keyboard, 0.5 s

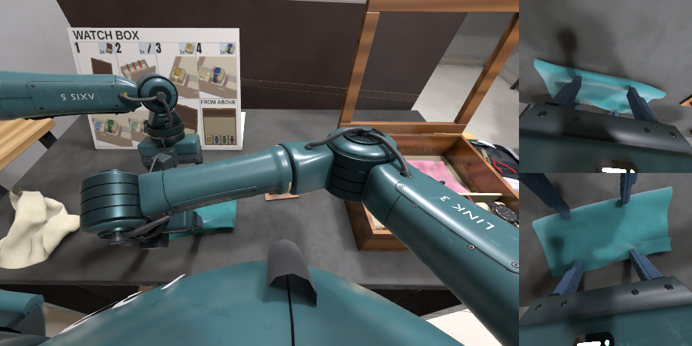R -169 403 211, -4 93 36, 99 0 10, 83. L -177 399 305, 3 96 -29, 100 0 10, 82. Base. Head 6 49. Camera 434, 0 75 66, 100 0 0

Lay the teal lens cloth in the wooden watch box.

R> f3 w1 x3 L> d1 f4 s1 e1 x3
